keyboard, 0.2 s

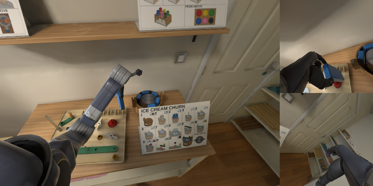R 474 319 119, 39 91 16, 53 -36 77, 96, tips 15 -12 123, 21 106 124, 4 106 125, -13 107 122, -28 104 102. L -123 461 475, 0 100 1, 52 1 -86, 32, tips 15 -14 124, 15 -77 125, 6 -45 63, -10 -43 56, -22 -42 51. Base. Camera 1598, 0 69 72, 100 0 0

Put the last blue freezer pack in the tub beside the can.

L> d23 r5 s3 q2 x15
